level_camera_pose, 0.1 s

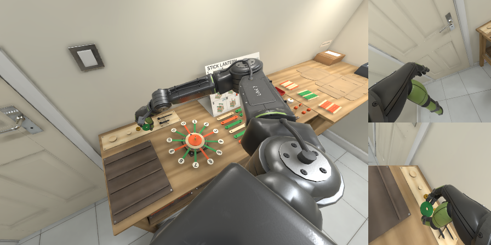R -185 511 437, -2 100 1, -88 -2 48, 38, tips 15 19 124, 24 72 125, 6 72 125, -10 42 57, -22 42 52. L -569 259 -174, 0 100 0, 66 0 -75, 96, tips 15 12 123, 21 -106 124, 4 -106 125, -13 -107 122, -28 -104 102. Base. Head -41 48. Camera 603, 0 74 67, 100 0 0
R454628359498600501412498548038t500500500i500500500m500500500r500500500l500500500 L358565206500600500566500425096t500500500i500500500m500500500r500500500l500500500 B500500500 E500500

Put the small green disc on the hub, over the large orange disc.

R471628356498600500407498536023t500507499i499496499m500497499r500500501
